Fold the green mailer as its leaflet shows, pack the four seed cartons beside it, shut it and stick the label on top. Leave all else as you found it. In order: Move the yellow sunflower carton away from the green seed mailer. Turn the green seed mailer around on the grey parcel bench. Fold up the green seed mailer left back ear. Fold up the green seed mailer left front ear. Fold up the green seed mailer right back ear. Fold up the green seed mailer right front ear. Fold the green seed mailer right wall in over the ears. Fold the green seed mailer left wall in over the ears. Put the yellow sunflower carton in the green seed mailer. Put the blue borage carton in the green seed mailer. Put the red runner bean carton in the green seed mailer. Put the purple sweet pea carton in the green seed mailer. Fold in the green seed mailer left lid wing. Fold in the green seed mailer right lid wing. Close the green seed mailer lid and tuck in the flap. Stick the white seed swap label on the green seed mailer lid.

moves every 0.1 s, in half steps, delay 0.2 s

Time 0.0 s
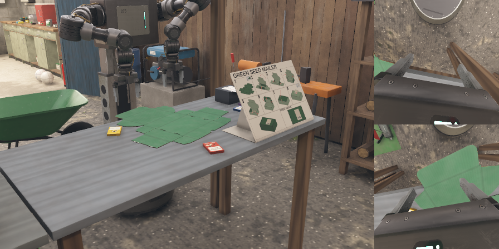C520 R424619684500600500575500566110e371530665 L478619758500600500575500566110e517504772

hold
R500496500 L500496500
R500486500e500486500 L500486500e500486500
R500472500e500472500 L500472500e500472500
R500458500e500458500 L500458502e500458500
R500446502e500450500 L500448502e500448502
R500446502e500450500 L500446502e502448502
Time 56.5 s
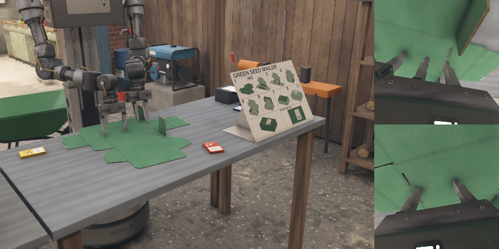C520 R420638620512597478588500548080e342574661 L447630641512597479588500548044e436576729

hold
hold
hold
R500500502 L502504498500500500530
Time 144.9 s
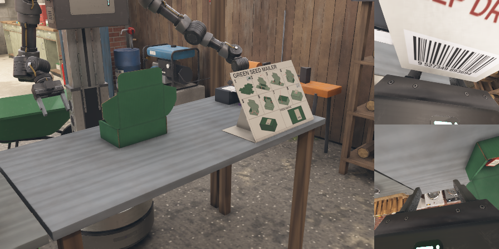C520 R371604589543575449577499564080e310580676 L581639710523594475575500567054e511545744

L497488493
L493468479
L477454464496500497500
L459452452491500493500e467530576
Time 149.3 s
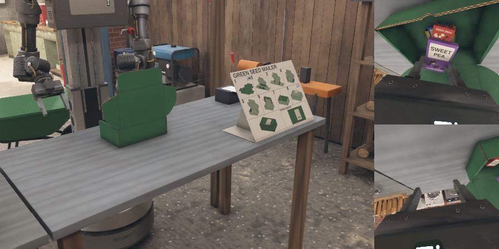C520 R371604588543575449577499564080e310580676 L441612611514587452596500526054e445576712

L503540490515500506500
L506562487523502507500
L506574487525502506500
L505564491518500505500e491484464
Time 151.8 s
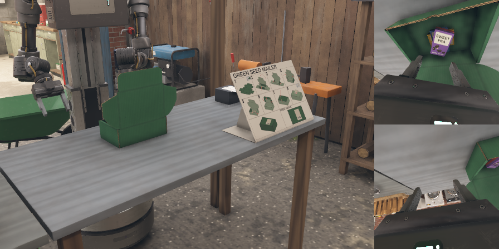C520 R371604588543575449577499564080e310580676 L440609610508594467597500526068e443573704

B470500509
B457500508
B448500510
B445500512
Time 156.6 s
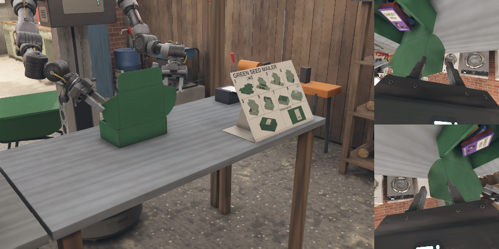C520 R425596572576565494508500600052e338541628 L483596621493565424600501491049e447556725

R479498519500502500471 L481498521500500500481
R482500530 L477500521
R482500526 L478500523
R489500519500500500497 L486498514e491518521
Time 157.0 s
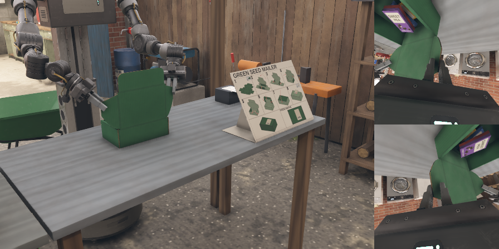C520 R423596575576565494508500600012e336545630 L481596623493565424600500491009e445558727

Le519508523
R498500500500502500503 Le537498524
R498500498500502500500 L502500500e543496526
hold
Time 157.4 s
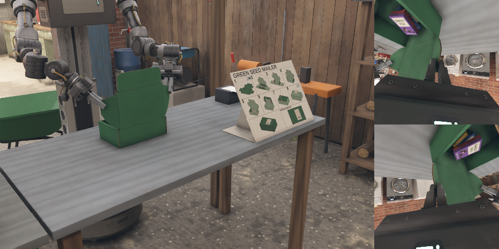C520 R421596579576565494508500600005e332550633 L477596626493565424600500491008e445561731

hold
hold
R497500504500498498497 L492498501498498500497
R499500506 L488498502
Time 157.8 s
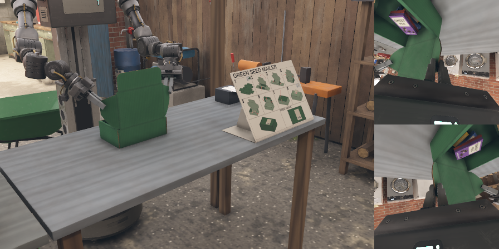C520 R421596578576565494509500600007e332550633 L478596626493565424600500491008e448561733

L488500500498498500500e502506512
R498500500500502500504 Le526498518
L504500503500498500504e535494521
Le538492520
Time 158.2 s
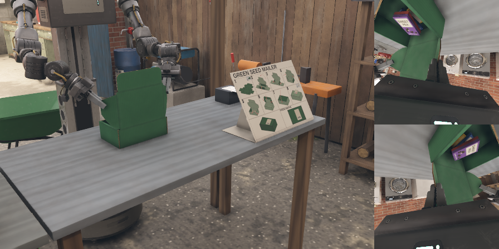C520 R421596579577564495507500600003e332550633 L475596626493564424600500491003e447562734

R499500504500504500495 L498498502500496500495e524498518
R499500510500510500500 L488500502500490500500e497510518
R499500518498520500500 L481500503500478500500
R501500520498536500500 L480500501500464498500
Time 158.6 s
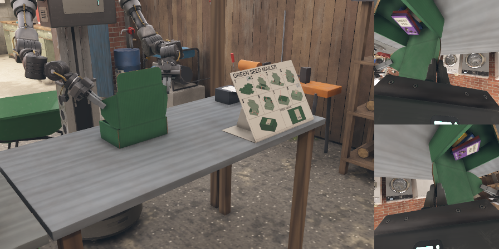C520 R421596580576564494509500600005e331553635 L475596626495564424600500493003e453561738

R505500523500548500500 L476498499500454500500
R507500523500554500500 L476498497500448500500
R509500522500554500500 L477500493500446500500
R511500520500552500500 L479502491498448500500
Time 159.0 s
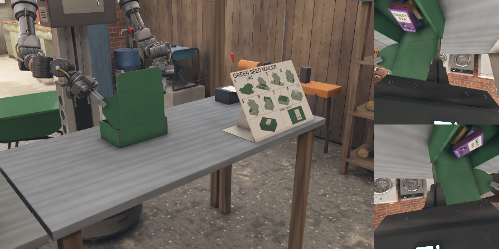C520 R421596583572564474534500594002e329565651 L471596626515565425598499519002e443568741

R514500518500550498500 L479500491500450502500
R514500516500546498500 L481500489500454500500
R510502516498540498500 L483502491498460500500
R506504517497532495500 L484504498494468497500
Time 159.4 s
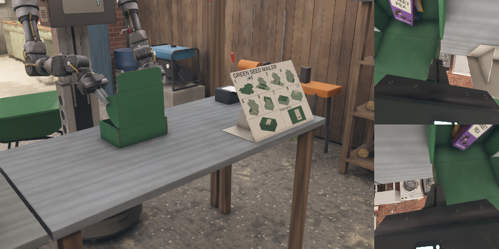C520 R424596587558564450565500576002e331571662 L467596625540564435585500553002e437567735

R497510520491522491500 L483508508491478493500
R486518524484510488500 L479516517486490486500
R478528527478502483500 L478526525481498481500e490520529
R474536528475500480500 L476536529479500479500e487524534
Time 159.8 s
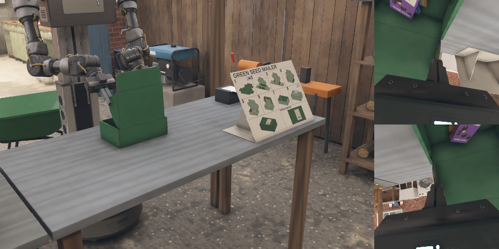C520 R424597591549559436579500561002e329573665 L464597625555559441573500569002e433566732

R474544528474502482500 L476542529479500477500
R476552525474502482500 L478550527479498477500
R481552521478500485500 L483550522483498477500
R486550516481500489500 L488548516486498482500
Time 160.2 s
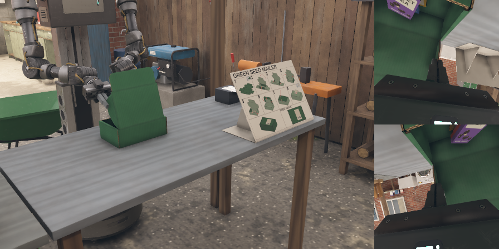C520 R420602596557537427579499561002e321577673 L459603630563538432573502569002e429570738

R491540509487502494500 L492538511492498487500
R495532505492502497500 L495530505497498492500
R498522502 L498520502
hold
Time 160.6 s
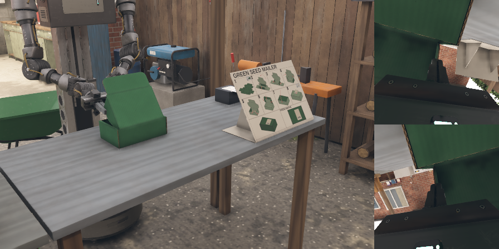C520 R417609599560521423579499562003e320578677 L457609633567521429573502568002e424571738

hold
hold
R501510496501502506522
hold
hold
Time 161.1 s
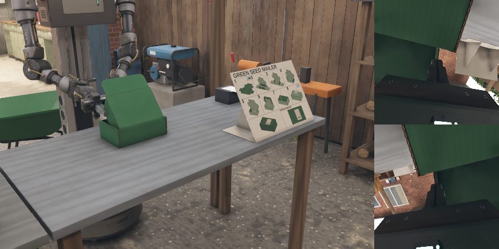C520 R417610600561519423579498562002e320578677 L456610633567519428573502568002e422571737

hold
R502502498
hold
R497500504504500503500 L502506498504500501500
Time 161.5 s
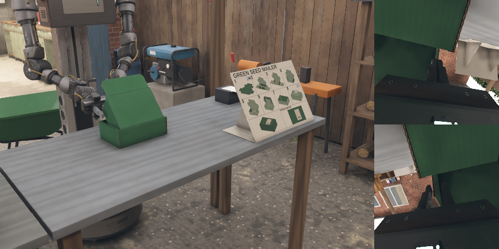C520 R417611599560520422579500561024e321578677 L456611633567519429573501569002e421571737

R485498518513496510500
R469492536521490519533
R455472556524480530500e406498482
R454446568519470537500
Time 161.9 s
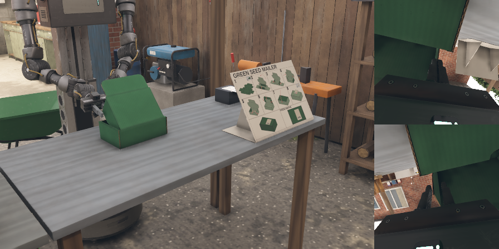C520 R415611602560527425578500562024e319579678 L456611633567519428573501568002e422571737

R466416566503460537500
R483394558487452532500
R494382552478448529500
R501380549474448527500
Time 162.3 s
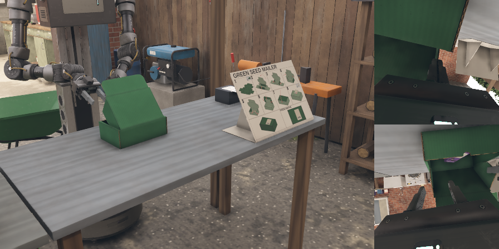C520 R407598614566547441562512578057e300577673 L456611633567519428573501568002e422571737

R520390543474448527500e491434369
R540400534474446527500e527400330
R567422514476448529500e577386329
R593442497476450529500e623392366
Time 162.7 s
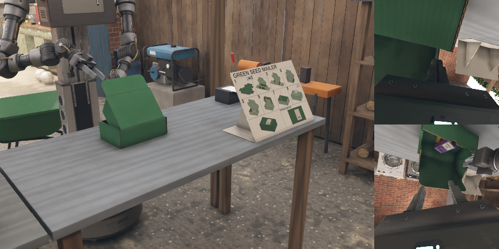C520 R410573625575552459523537590057e294563646 L456611633567519428573501568002e422571737

R615456490475448531500
R624460492475446531500
R619486499475446531500
R610522508476448529500
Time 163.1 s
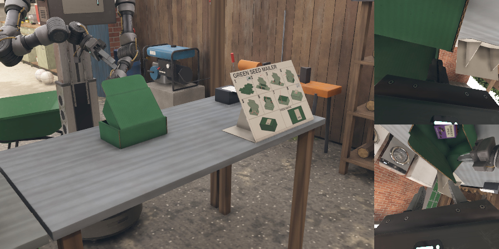C520 R428564624576559473489552584057e313549628 L456611633567519428573501568002e422571737

R589544515480456525500
R567544514485466518500
R539530510490480511500
hold
